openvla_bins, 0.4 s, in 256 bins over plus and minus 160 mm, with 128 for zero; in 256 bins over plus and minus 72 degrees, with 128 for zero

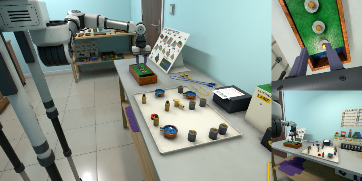R 38 -165 1041, 4 87 49, 98 -13 16, 36. Base. Camera 1262, -4 -88 -48

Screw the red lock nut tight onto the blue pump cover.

137 171 54 129 143 136 105 128 128 128
